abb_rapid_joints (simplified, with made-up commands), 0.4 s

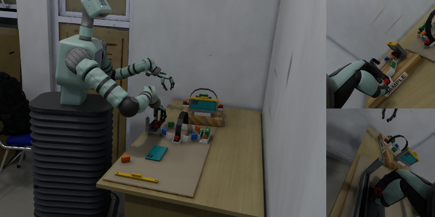R joints 56 32 -67 105 53 -73 61, 441 24 55, 0 0 -100, 72 70 0, 19, tips 13 21 105, 18 53 106, 3 53 106. L joints 10 47 4 122 60 -77 40, 490 334 166, 28 -4 -96, -95 13 -28, 17, tips 13 -24 104, 18 -54 105, 3 -53 106. Torso joints 238. Base. Camera 430 -1714 685, 2 95 -30, 100 0 6
T_ROB_R: MoveAbsJ [56.4,31.6,-66.8,105.3,53.2,-72.6,60.8], v10, fine, tool0;
T_ROB_R: g_MoveTo 19.5;
T_ROB_R: Set_thumb [13.3,21.0,105.0];
T_ROB_R: Set_index [18.2,53.1,105.9];
T_ROB_R: Set_middle [3.3,53.0,105.9];
T_ROB_L: MoveAbsJ [10.2,47.2,3.9,122.3,59.6,-76.6,39.6], v10, fine, tool0;
T_ROB_L: g_MoveTo 16.5;
T_ROB_L: Set_thumb [12.7,-24.3,104.4];
T_ROB_L: Set_index [18.1,-53.5,105.3];
T_ROB_L: Set_middle [3.2,-53.3,105.6];
Set_torso [237.8];
Set_base [0.0,0.0,0.0];

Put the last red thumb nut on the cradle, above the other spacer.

T_ROB_R: MoveAbsJ [56.9,31.8,-66.6,105.8,54.1,-73.4,61.2], v20, fine, tool0;
T_ROB_R: g_MoveTo 33.6;
T_ROB_R: Set_thumb [13.5,12.7,104.9];
T_ROB_R: Set_index [17.2,63.9,105.8];
T_ROB_R: Set_middle [3.3,62.7,105.7];
T_ROB_L: MoveAbsJ [26.1,37.9,-10.4,120.0,52.0,-96.3,59.4], v300, fine, tool0;
T_ROB_L: g_MoveTo 10.8;
T_ROB_L: Set_thumb [12.8,-28.3,104.3];
T_ROB_L: Set_index [17.9,-49.9,105.2];
T_ROB_L: Set_middle [3.2,-51.8,104.7];
